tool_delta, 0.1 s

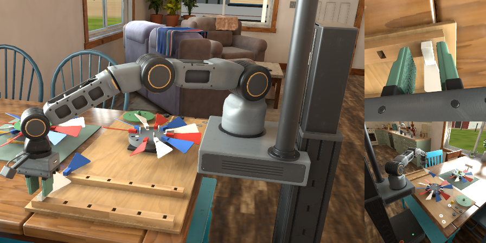R -365 522 835, -1 100 -3, -98 -1 18, 30. Base. Camera 1353, 1 35 94, 100 -4 0

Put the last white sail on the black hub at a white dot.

R499501500500500500500 B500500500
